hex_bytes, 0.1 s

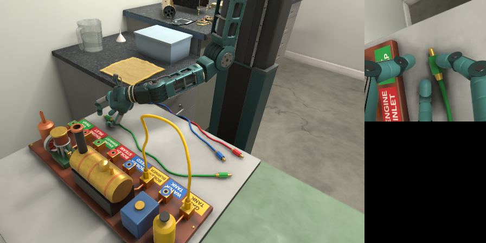R -258 552 743, -60 78 21, 80 59 12, 36, tips 0 -24 153, 22 13 153, -26 15 154. Base. Camera 581, 3 61 80, 100 -5 0

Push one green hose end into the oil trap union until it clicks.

8157FF7F883083D8C0D458008167F37E57EB7F78227E77E5800800800
